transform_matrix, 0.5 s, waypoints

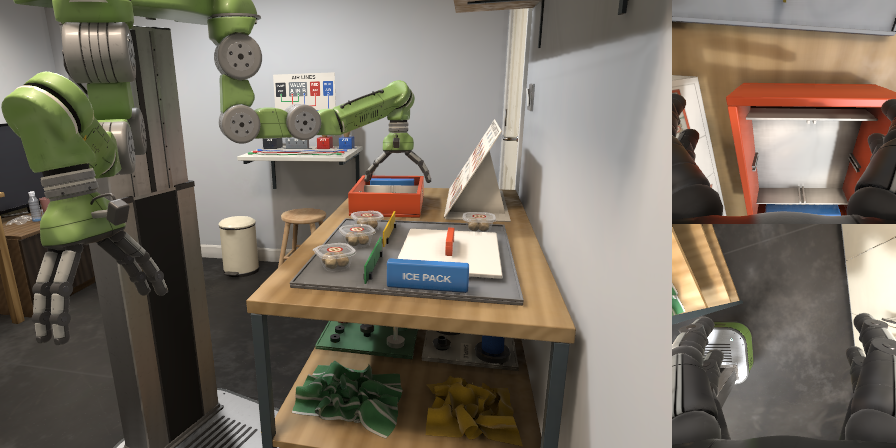R 417 -486 139, 18 0 -98, 3 -100 0, 126, tips 18 -74 147, 18 74 147, -18 74 147, -18 -74 147. L 390 533 112, 2 -6 -100, -95 -30 0, 126, tips 18 93 134, 18 -93 134, -18 -92 135, -18 93 134. Base. Camera 974 -833 412, -49 83 -28, 86 50 -3
right matrix: 0.984 0.034 0.176 0.417 0.034 -0.999 0.002 -0.486 0.176 0.004 -0.984 0.139; gripper: 0.126; thumb: 0.018 -0.074 0.147; index: 0.018 0.074 0.147; middle: -0.018 0.074 0.147; ring: -0.018 -0.074 0.147
left matrix: 0.301 -0.954 0.021 0.390 -0.952 -0.301 -0.061 0.533 0.064 -0.001 -0.998 0.112; gripper: 0.126; thumb: 0.018 0.093 0.134; index: 0.018 -0.093 0.134; middle: -0.018 -0.092 0.135; ring: -0.018 0.093 0.134
base: 0.000 0.000 0.000

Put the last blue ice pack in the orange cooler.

right matrix: 0.984 0.034 0.177 0.417 0.034 -0.999 0.004 -0.486 0.177 0.002 -0.984 0.139
left matrix: 0.289 -0.956 0.046 0.487 -0.944 -0.293 -0.155 0.355 0.162 0.002 -0.987 0.116; index: 0.018 -0.092 0.134; middle: -0.018 -0.092 0.134
